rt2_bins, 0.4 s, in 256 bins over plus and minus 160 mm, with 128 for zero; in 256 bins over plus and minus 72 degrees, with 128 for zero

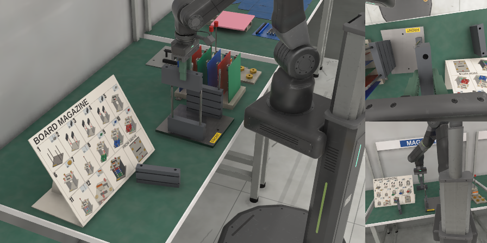R 312 271 1073, 0 0 -100, -25 97 0, 23. Base. Camera -678 1440 1906, 54 -63 -55, -76 -65 0

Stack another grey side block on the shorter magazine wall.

0 130 107 121 127 129 127 255 128 128 128
